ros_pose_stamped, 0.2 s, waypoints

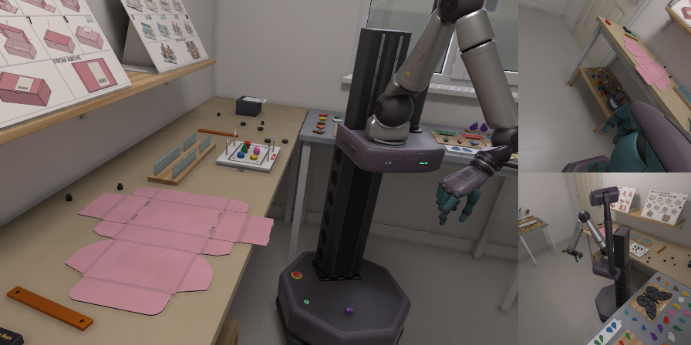R 403 31 840, 0 0 -100, 16 -99 0, 30, tips 15 15 124, 15 78 126, 6 43 74, -10 40 66, -21 39 59. Base. Camera 1094 -615 1294, -89 17 -42, 16 98 7
pose: {position: {x: 0.4035, y: 0.0305, z: 0.8396}, orientation: {x: -0.997, y: -0.081, z: 0.001, w: 0.002}}
gripper: {position: 0.0305}
thumb: {thumb_x: 0.0149, thumb_y: 0.0154, thumb_z: 0.1244}
index: {index_x: 0.0151, index_y: 0.0783, index_z: 0.1256}
middle: {middle_x: 0.0061, middle_y: 0.0435, middle_z: 0.0741}
ring: {ring_x: -0.0095, ring_y: 0.0403, ring_z: 0.0657}
little: {little_x: -0.0214, little_y: 0.0395, little_z: 0.0594}
base: {forward: 0.0000, left: 0.0000, turn_left: 0.000}

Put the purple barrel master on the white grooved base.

pose: {position: {x: 0.4036, y: 0.0305, z: 0.8125}, orientation: {x: -0.997, y: -0.081, z: 0.000, w: 0.002}}
gripper: {position: 0.0309}
thumb: {thumb_x: 0.0149, thumb_y: 0.0155, thumb_z: 0.1244}
middle: {middle_x: 0.0061, middle_y: 0.0435, middle_z: 0.0742}
ring: {ring_x: -0.0095, ring_y: 0.0404, ring_z: 0.0652}
little: {little_x: -0.0215, little_y: 0.0395, little_z: 0.0591}
